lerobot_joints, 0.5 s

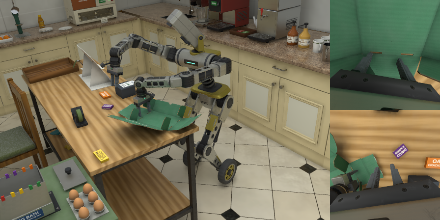R joints 126 40 -122 77 -69 80 -148, 553 -279 982, 21 -1 -98, -4 -100 0, 30. L joints 89 -10 -93 49 -88 89 -33, 498 -82 816, -3 1 -100, 100 -4 -3, 69. Torso joints 290. Base. Camera 1685 1322 1781, -62 -63 -46, -68 73 -8
{"right_j1.pos": 126.0, "right_j2.pos": 40.2, "right_j3.pos": -121.8, "right_j4.pos": 76.6, "right_j5.pos": -68.9, "right_j6.pos": 79.7, "right_j7.pos": -148.2, "right_grip.pos": 27, "left_j1.pos": 88.8, "left_j2.pos": -9.7, "left_j3.pos": -92.7, "left_j4.pos": 49.5, "left_j5.pos": -88.1, "left_j6.pos": 88.7, "left_j7.pos": -33.3, "left_grip.pos": 62, "t1.pos": 290.4, "forward.pos": 0.0, "left.pos": 0.0, "turn_left.pos": 0.0}

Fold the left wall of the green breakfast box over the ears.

{"right_j1.pos": 125.9, "right_j2.pos": 40.2, "right_j3.pos": -121.8, "right_j4.pos": 76.7, "right_j5.pos": -68.9, "right_j6.pos": 79.6, "right_j7.pos": -148.2, "right_grip.pos": 27, "left_j1.pos": 88.5, "left_j2.pos": -11.8, "left_j3.pos": -92.5, "left_j4.pos": 46.3, "left_j5.pos": -87.5, "left_j6.pos": 88.9, "left_j7.pos": -34.9, "left_grip.pos": 63, "t1.pos": 290.2, "forward.pos": 0.0, "left.pos": -0.1, "turn_left.pos": 0.0}
